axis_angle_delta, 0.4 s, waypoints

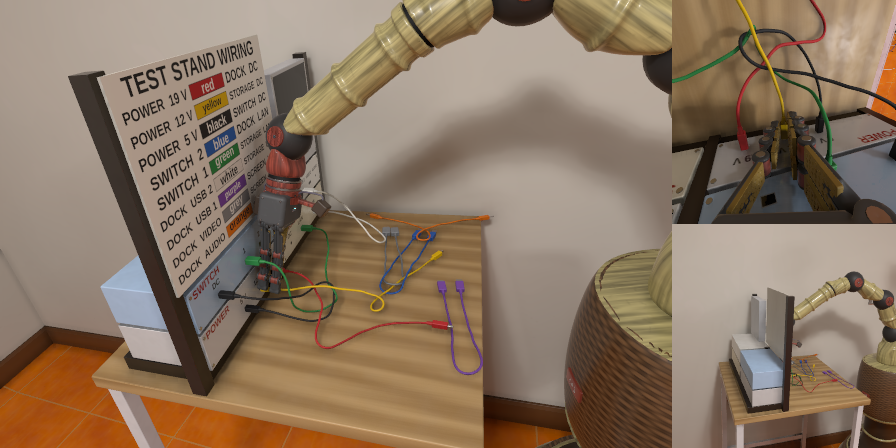R 756 -71 73, 23 24 -94, 17 95 28, 10. Base. Camera 515 573 549, 14 -87 -48, -99 -10 -10

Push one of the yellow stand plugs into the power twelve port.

position: 1.1 -0.2 0.2; rotation: -0.18 -0.94 -0.29 1.1; gripper: 0.0
base: 0.0 0.0 0.0
